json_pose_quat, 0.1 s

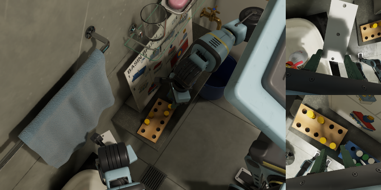R 511 28 65, 15 16 -98, 73 -69 0, 36. L 506 355 173, 15 -6 -99, -42 -91 0, 57. Base. Camera 276 448 1101, 30 -33 -90, -82 -58 -6
{"right": {"position": [0.511, 0.028, 0.065], "rotation": [0.045, -0.913, -0.393, -0.100], "gripper": 0.036}, "left": {"position": [0.506, 0.355, 0.173], "rotation": [0.016, 0.973, -0.216, 0.078], "gripper": 0.057}, "base": [0.000, 0.000, 0.000]}

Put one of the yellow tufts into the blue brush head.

{"right": {"position": [0.511, 0.033, 0.064], "rotation": [0.049, -0.902, -0.419, -0.096]}, "left": {"position": [0.506, 0.355, 0.174], "gripper": 0.047}}
